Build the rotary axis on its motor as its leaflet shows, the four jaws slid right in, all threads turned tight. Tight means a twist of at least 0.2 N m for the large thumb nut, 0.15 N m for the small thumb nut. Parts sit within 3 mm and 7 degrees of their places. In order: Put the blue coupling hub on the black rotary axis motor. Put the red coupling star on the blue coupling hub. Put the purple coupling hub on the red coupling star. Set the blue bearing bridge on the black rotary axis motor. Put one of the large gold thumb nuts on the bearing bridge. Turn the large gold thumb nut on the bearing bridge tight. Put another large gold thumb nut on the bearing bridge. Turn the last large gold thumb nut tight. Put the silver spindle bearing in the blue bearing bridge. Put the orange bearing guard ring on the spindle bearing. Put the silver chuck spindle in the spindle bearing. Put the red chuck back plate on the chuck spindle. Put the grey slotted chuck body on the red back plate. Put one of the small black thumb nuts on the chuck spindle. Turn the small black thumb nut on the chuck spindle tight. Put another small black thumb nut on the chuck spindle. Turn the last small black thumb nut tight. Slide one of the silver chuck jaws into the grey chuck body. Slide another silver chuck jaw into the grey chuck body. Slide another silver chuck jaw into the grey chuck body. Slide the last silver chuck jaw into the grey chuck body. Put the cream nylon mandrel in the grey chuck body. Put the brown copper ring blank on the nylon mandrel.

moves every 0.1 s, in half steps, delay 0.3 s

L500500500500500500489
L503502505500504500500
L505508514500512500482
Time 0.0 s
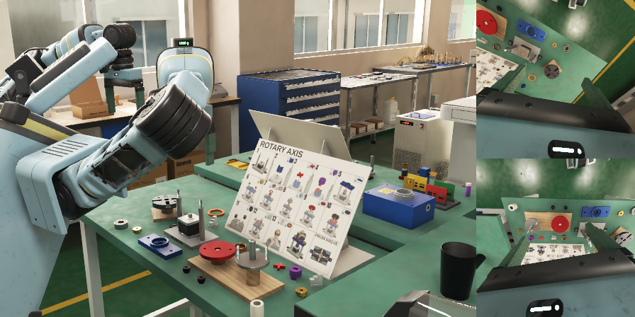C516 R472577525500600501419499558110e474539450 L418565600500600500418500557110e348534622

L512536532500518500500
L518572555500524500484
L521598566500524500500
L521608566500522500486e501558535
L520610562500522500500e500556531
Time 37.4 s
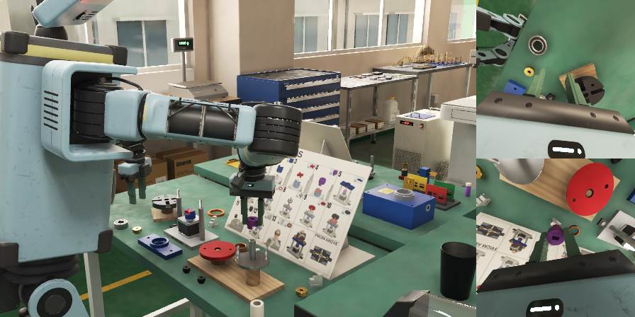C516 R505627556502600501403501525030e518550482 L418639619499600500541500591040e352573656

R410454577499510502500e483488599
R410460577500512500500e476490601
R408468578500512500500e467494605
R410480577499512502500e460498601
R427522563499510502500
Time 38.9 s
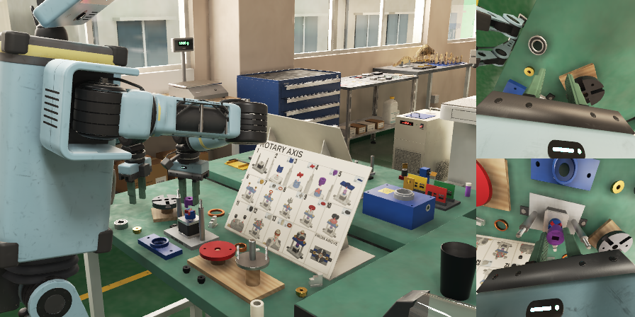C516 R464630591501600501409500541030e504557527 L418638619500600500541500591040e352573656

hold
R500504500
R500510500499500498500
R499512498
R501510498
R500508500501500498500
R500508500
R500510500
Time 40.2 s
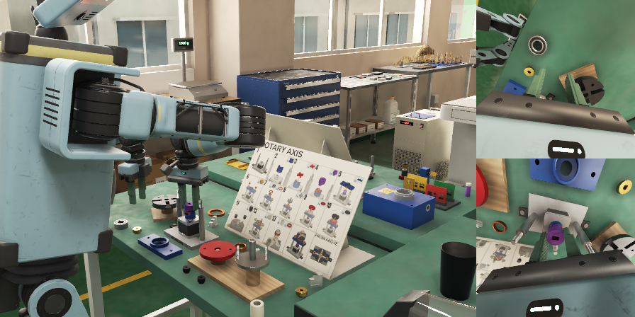C516 R464635590503600500409502541030e503560527 L418639619500600500541500591040e352573656

hold
hold
R500500500
hold
hold
hold
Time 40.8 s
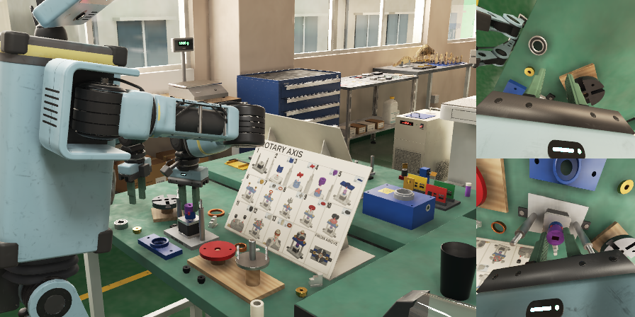C516 R464635590503600500409502541030e503559528 L418639619500600500541500591040e352573656

hold
hold
R500500500500500500510
hold
hold
hold
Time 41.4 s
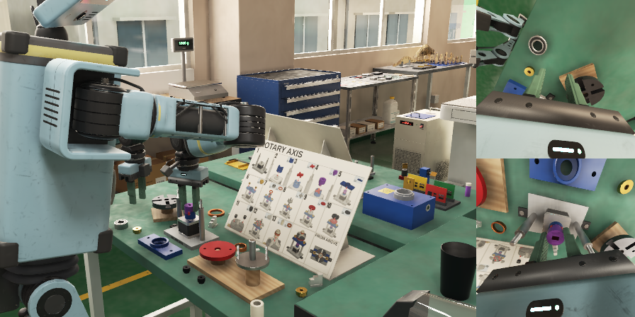C516 R464635590503600500409502541031e503559528 L418639619500600500541500591040e352573656

R500488500
R500464500
R514434494
R539410480
R566404464 L505496491500504500505
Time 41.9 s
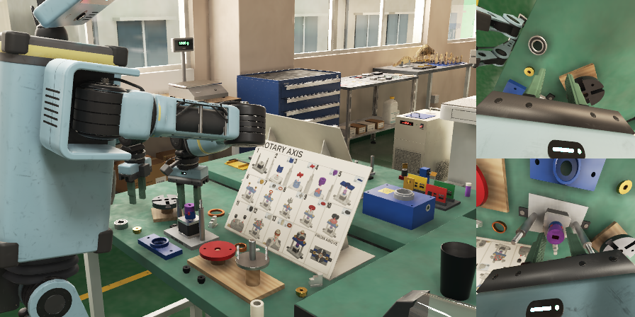C516 R464633590503600500409502541040e504559528 L418639619500600500541500591040e352573656

R583412455e541440426 L514488473500512500500
R593422449e537446419 L530488446500520500508
R599428449e532456415 L544496417500524500500
R604438448e526466414 L554508397500524500506
R606444446e519470416 L557516391500522500500
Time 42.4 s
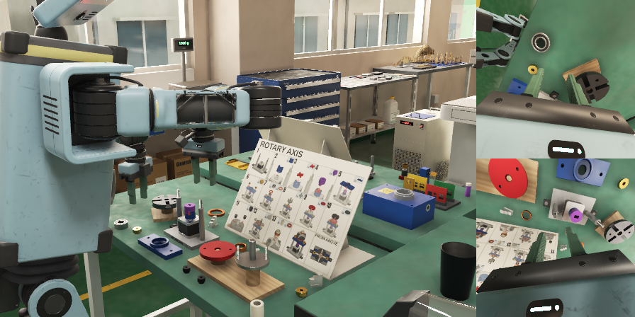C516 R481608581502600501409502541040e514543511 L421637613500600500548500588053e357574655

R597454448 L557522391500522500507
R581472456 L555530393500522500500
R556488470 L547532405501522498506
R529502485 L537534425501520498500
R512508495 L525530453500514500500
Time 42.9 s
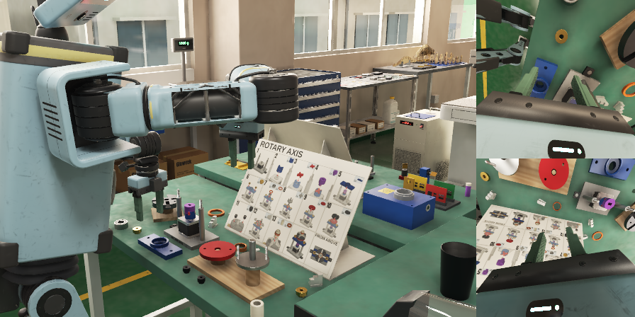C516 R507595567502600500409501542040e518537490 L436642584499600500565500576066e385585642

L513522477
L502512492
hold
L500500500
hold
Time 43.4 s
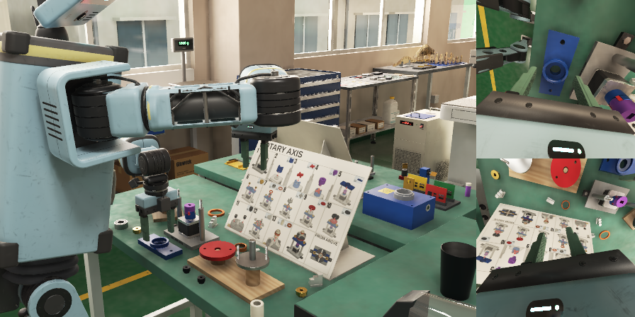C516 R511596565502600500409502542040e518537488 L442648573499600501573500569072e394589632

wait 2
L500512500
L500524500501500498500
L500530500
L501530502
L500526500
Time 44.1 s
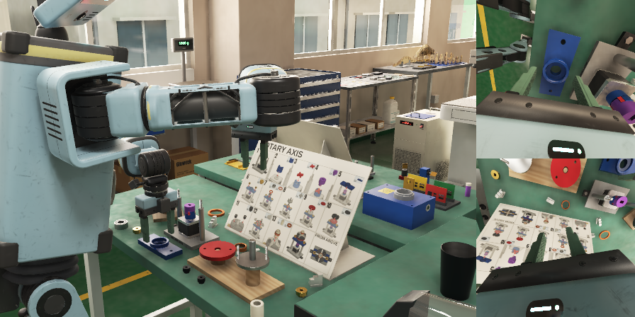C516 R511595565502600500409502542040e518537488 L442650573500600501573500569072e394590632

L500520500
L500512500
hold
hold
L500500500498500499460
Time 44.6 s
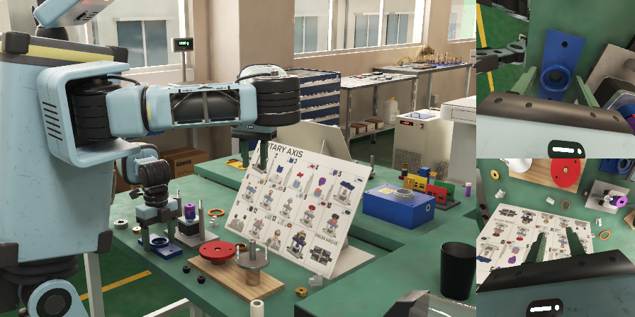C516 R511595565502600500409502542040e518537488 L442657573500600501573499569072e393593631

L500500500498500499460
L500500500500500500460
L500500500500500500460
L500500500500500500490
L500500500502500501490
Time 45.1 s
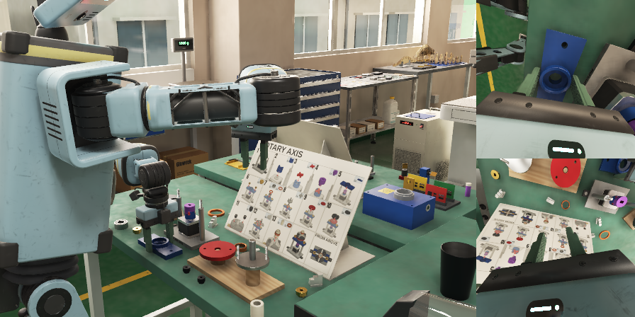C516 R511595565502600500409502542040e518537488 L442657573500600500573500568056e392593631

L500500500500500500490
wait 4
L500478500e507486506
L499452502
L501416502500502500500
L498394501500504500500
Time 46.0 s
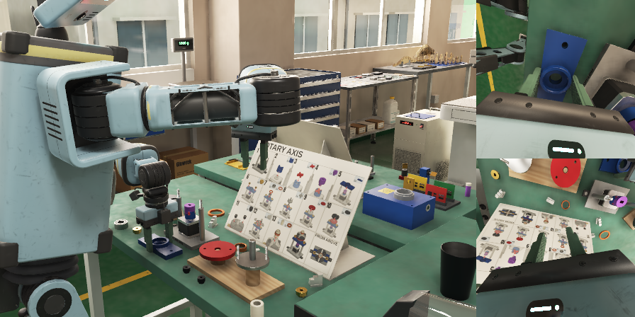C516 R511596565502600500409502542040e518537488 L442657573500600500573500569056e393592631

L500380500500504500500
L500382500
L499400502501504502500e531446515
L499424502e531436517
L500458500e520454512
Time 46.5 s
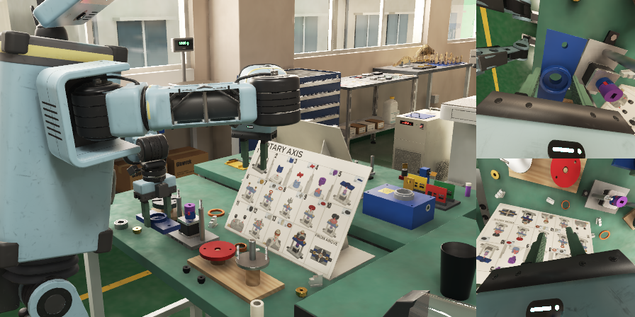C516 R511595565502600500409502542040e518537488 L442632573501600500574500567056e398582636

Le507480504
L498500499500502500500
L500498500
hold
hold
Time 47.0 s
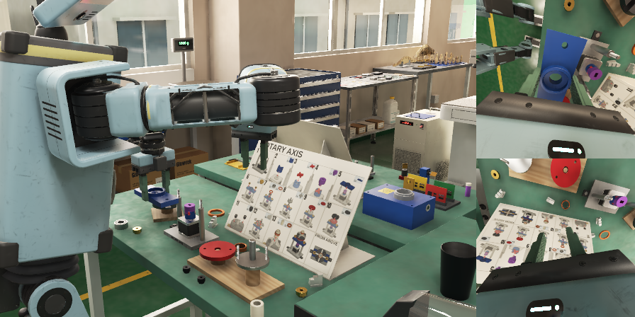C516 R511596565502600500409502542040e518537488 L442619573500600500575500566056e402573638

hold
L515486513
L535478530
L564484555
L582498571499498498500
L579510568
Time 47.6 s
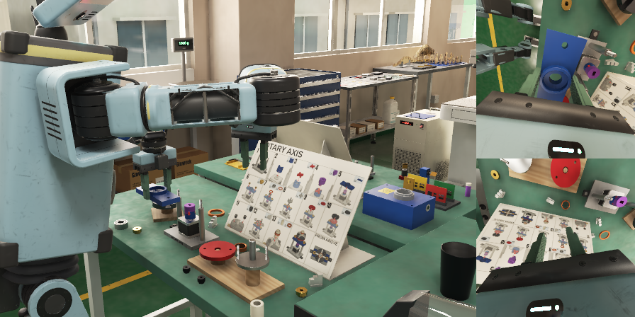C516 R511595565502600500409502542040e518537488 L444617575500600501576499565056e402572638

L560520552
L536520529
L515516513
hold
L500502500
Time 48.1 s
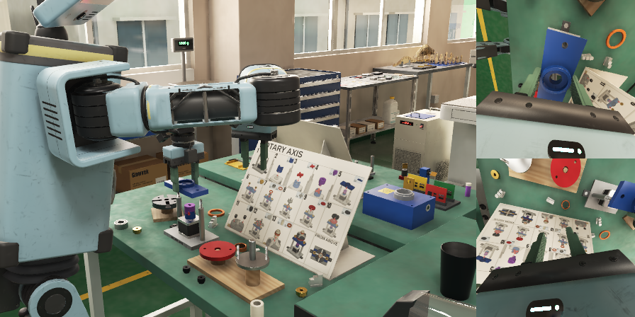C516 R511596565502600500409502542040e518537488 L461619591501600500575500566056e402568640

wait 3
L501500498
L501504498
L501508498
L498508499
L500508500
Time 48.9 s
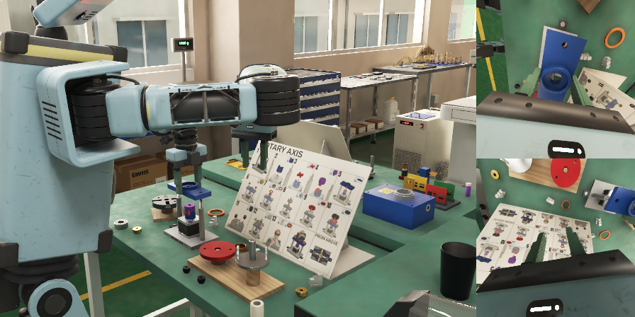C516 R511595565502600500409502542040e518537488 L463621591501600500575499566056e402569639

L500508500
L500508500
L500508500
L500508500
L500508500
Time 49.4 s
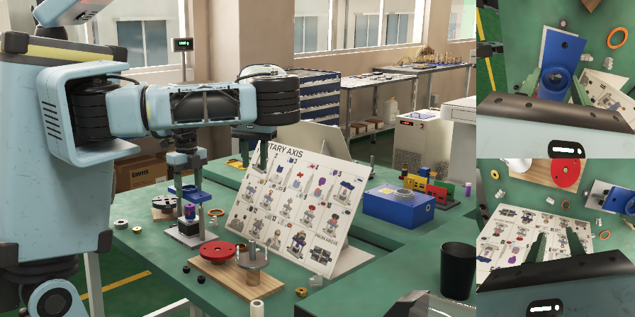C516 R511596565502600500409502542040e518537488 L462624591501600500575499566056e402570639

L500508500
L501510498
L500510500
L500508500
L500508500
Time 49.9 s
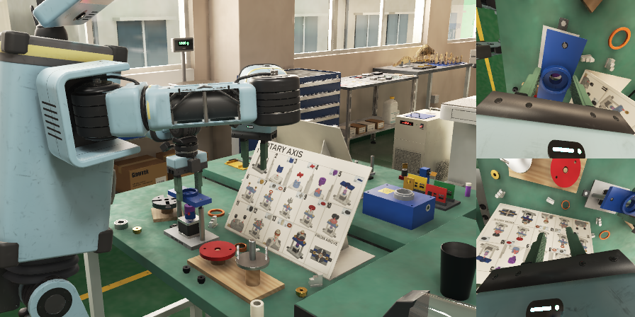C516 R511596565502600500409502542040e518537488 L462626591501600500575499566056e402572639

L500508500
L500506500
hold
hold
L500498500
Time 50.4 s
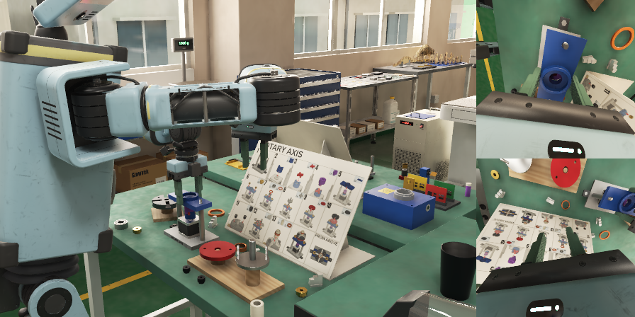C516 R511595565502600500409502542040e518537488 L463629591501600500575499566056e401573638

hold
hold
hold
L500500500500500500510
L500500500500500500509
hold
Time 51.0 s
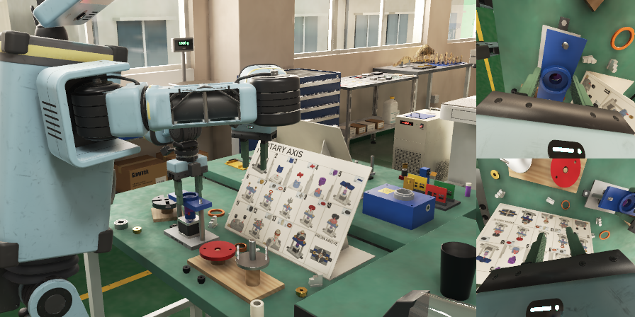C516 R511596565502600500409502542040e518537488 L463629591501600500575499566056e401573638

L500480500
L498456499500498500495
L484448504500472500500
L463458506499436502495
L434474513499412502500
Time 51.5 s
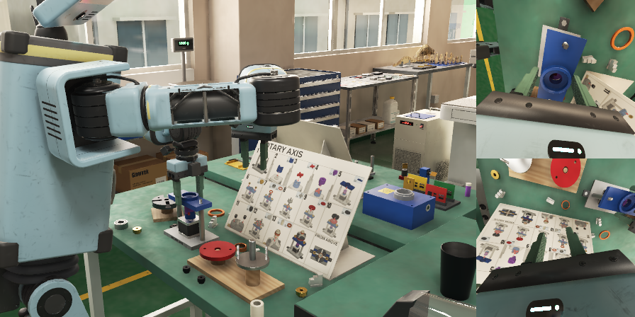C516 R511596565502600500409502542040e518537488 L463628591501600500575499566065e402572638

L408492518499404502495
L390510521499400502500
L383522524499398502494e396534531
L388538523499396502500e392536524
L402552518499400502500
